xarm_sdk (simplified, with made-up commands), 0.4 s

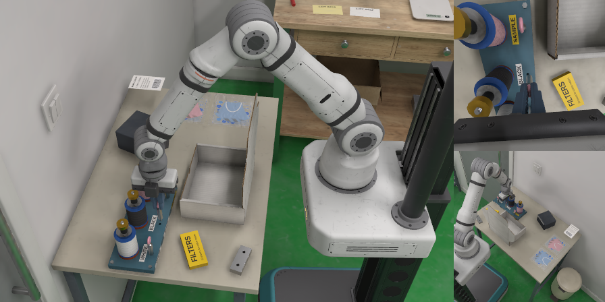R 561 79 101, -1 0 -100, -99 11 1, 5. Base. Camera 361 985 1182, 1 -72 -70, -100 -2 0
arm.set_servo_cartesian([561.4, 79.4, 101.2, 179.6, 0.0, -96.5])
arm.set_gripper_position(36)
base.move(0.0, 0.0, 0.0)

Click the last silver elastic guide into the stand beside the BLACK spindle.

arm.set_servo_cartesian([565.1, 81.3, 88.5, 179.6, 0.1, -96.3])
arm.set_gripper_position(3)
base.move(-0.1, 0.0, 0.0)
